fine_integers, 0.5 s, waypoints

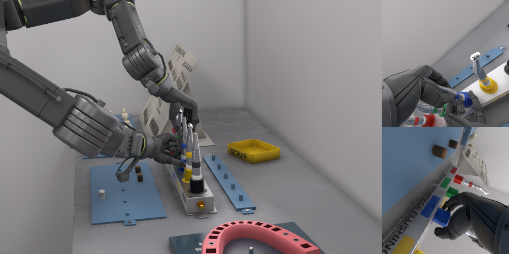R 541 8 54, 90 -17 -41, 18 98 0, 40, tips 12 14 104, 20 67 105, 5 66 105, -8 33 52, -18 33 47. L 540 9 131, -1 1 -100, -99 -10 1, 8, tips 14 -28 104, 18 -50 106, 3 -47 105, -11 -42 103, -24 -44 92. Base. Camera 329 -1433 514, 15 96 -25, 99 -16 -3
54137,782,5445,1802,19872,-1208,4024,1197,1352,10433,2033,6689,10493,518,6582,10497,-804,3337,5241,-1821,3306,4703,54018,888,13100,-23309,21033,202,828,1403,-2760,10372,1751,-5018,10589,293,-4677,10505,-1052,-4201,10254,-2363,-4406,9213,0,0,0

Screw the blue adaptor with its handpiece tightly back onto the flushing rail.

54161,845,5457,-738,19935,447,4058,1209,1307,10433,2036,6542,10508,547,6604,10488,-804,3338,5441,-1729,3304,4982,53961,950,13031,-9939,29813,140,0,1477,-4551,9723,1641,-3425,9988,328,-4087,10204,-1051,-4045,10251,-2360,-4322,9211,7,8,-1
